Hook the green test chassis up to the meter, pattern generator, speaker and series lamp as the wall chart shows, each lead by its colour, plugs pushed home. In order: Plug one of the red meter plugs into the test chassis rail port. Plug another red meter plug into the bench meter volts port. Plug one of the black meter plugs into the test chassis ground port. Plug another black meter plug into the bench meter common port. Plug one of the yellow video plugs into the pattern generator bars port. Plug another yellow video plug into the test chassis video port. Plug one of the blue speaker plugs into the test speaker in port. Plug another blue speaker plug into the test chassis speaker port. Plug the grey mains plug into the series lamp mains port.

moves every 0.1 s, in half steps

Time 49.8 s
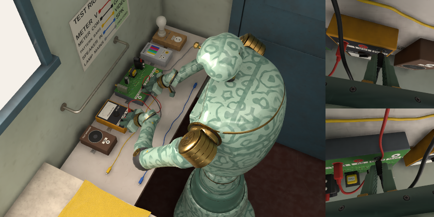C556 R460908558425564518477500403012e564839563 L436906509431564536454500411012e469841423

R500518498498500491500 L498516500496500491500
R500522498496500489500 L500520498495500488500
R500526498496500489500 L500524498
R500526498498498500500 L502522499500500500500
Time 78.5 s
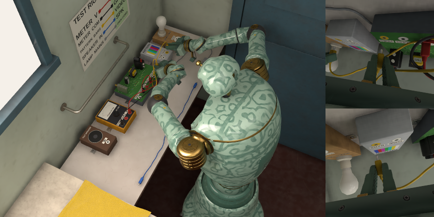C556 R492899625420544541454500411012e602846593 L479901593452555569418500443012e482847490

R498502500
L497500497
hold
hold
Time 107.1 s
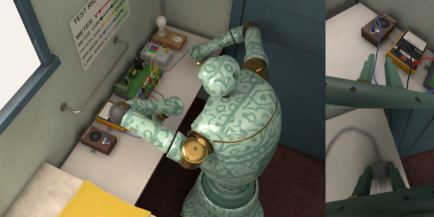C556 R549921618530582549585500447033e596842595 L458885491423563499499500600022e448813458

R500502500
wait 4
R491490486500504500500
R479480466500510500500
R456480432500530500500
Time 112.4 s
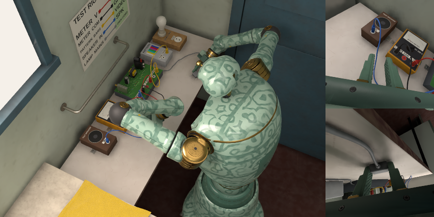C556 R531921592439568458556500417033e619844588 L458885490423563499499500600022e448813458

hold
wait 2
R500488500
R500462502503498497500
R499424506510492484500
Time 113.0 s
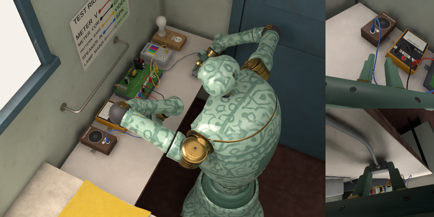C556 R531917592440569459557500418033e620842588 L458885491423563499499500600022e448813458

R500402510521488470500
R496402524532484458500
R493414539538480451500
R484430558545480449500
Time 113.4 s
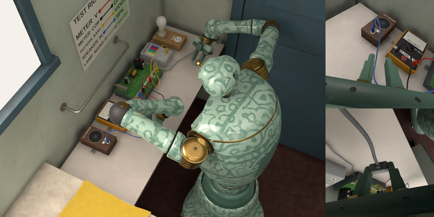C556 R530898597466589470566500425033e616836591 L458885491423563499499500600022e448812458

R475444572549480450500
R466464582553478451500
R461482587555478451500
R456498590558480456500
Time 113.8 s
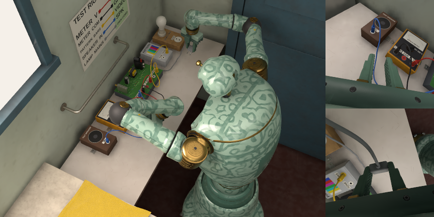C556 R525890611498600497576499435033e593836596 L458885491423563499499500600022e448812458

R452506591559478458500
R446512590558478462500
R439518584555480466500
R438528570550482473500e400524470
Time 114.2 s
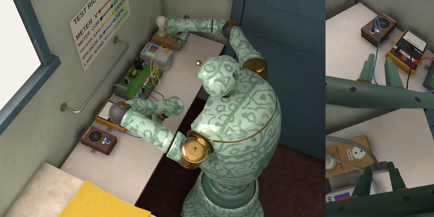C556 R514892631524589538585499447033e568840593 L458885491423563499499500600022e448812458

R444530555540486481500
R459522534525490489500
R476514515
R490508506
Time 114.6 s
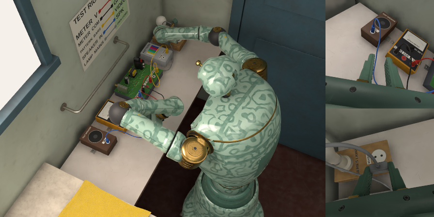C556 R503898641531574559589500454033e555843588 L458885491423563499499500600022e448812458

hold
hold
hold
R510504517502500499500
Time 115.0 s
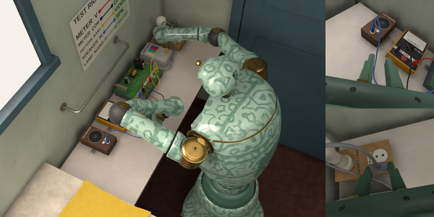C556 R503899641530574560589500455033e554844587 L458885491423563499499500600022e448813458

R518512535505500497500
R521514540
R518510535504500499500
R515506530
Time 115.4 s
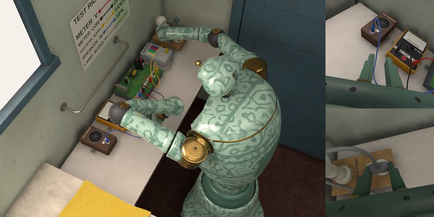C556 R507902650532572562589500454033e554845587 L458885491423563499499500600022e448813458

R511508521502500499500
R507510512
R503512503
R500512500
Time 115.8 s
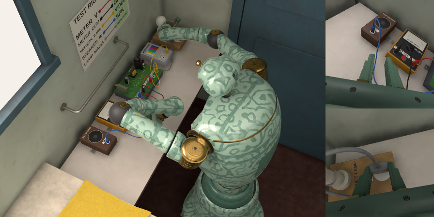C556 R509904652532571562589499454033e553846586 L458885491423563499499500600022e448813458

R500512498
R500512498
R500514500
R500510498
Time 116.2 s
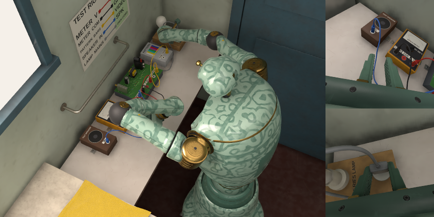C556 R508907652532571563589500454033e552848585 L458885491423563499499500600022e448813458

hold
hold
R500520498495500503500
R500532500491500504500
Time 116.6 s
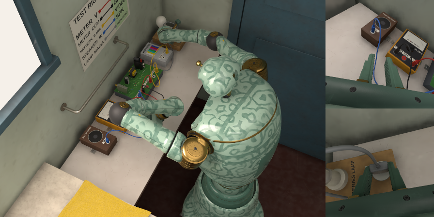C556 R509908652532572562589500454033e552848585 L458885490423563499499500600022e448813458

R500536500488500505500
R499536498
R499534498500498500500
R499526498505498497500 L499500504
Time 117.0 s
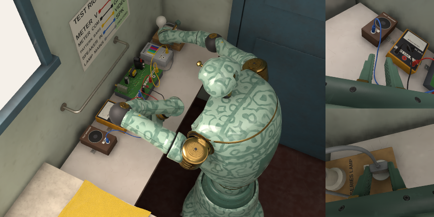C556 R509910652532571562589500455033e550849584 L458885490423563499499500600022e448813458

hold
R499526498493500503500
R499526498491500504500
hold
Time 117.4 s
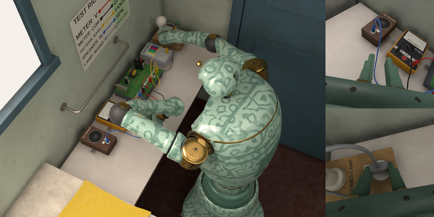C556 R509910652532571563589500454033e550850584 L458885490423563499499500600022e448813458

hold
R499514498496500501500
R499502498498500500500
R499498498
R499496498
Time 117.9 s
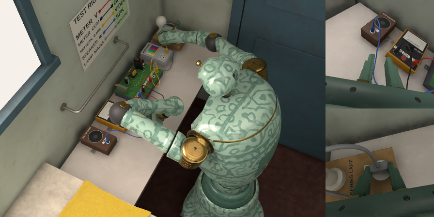C556 R509910652533571562589499454033e551850584 L458885491423563499499500600022e448813458

hold
hold
R499496498500500500510
hold
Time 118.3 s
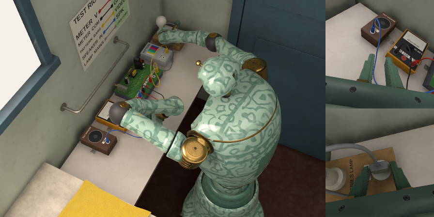C556 R508910652532571562589499454043e551849584 L458885491423563499499500600022e448812458

hold
hold
R498488491
R489472475
R487450452e524474520
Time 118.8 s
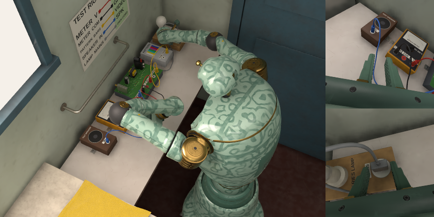C556 R507907650532571562589499454043e552848585 L458885491423563499499500600022e448812458

R491432426e535466525
R507424407500500500500e549466528
R532426401e557466528
R550436399500502500527e558460526 L502500499500500500540
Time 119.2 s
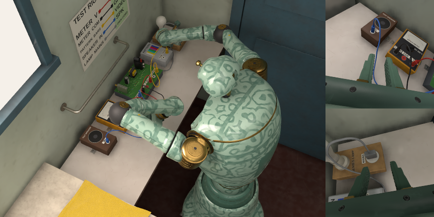C556 R509892632531571563589500455043e563841591 L458885491423563499499500600022e448813458

R557440398e548444522 L500500500500500500540
R559442397499502498500e536416515 L500500500500500500540
R563444398e523392505
R560454411e513400497
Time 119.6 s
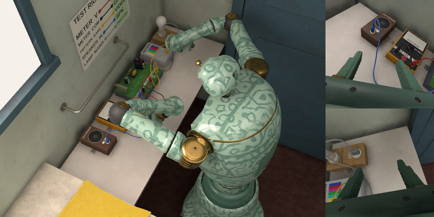C556 R520879610530571564590501456070e572824595 L458885491423563499499500600070e448813458

R546468435e509436496
R527482463
R512494484
hold
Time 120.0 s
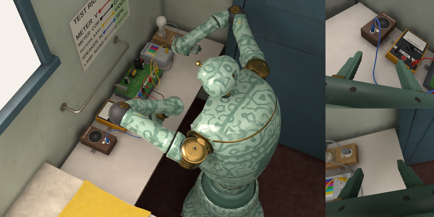C556 R527875601531571563589500455070e574815594 L458885491423563499499500600070e448813458

R502498499
hold
hold
hold
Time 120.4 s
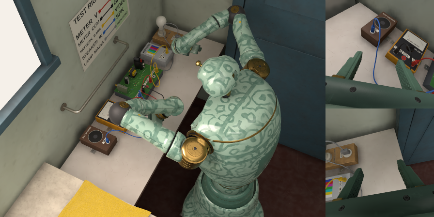C556 R527874601532571562589500455070e573815594 L458885491423563499499500600070e448813458

hold
hold
hold
hold
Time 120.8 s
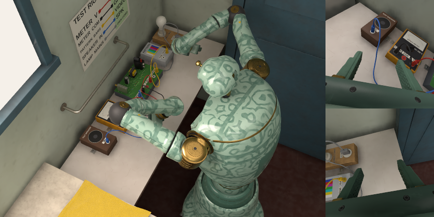C556 R527874601532571562589500455070e573815594 L458885491423563499499500600070e448813458

done
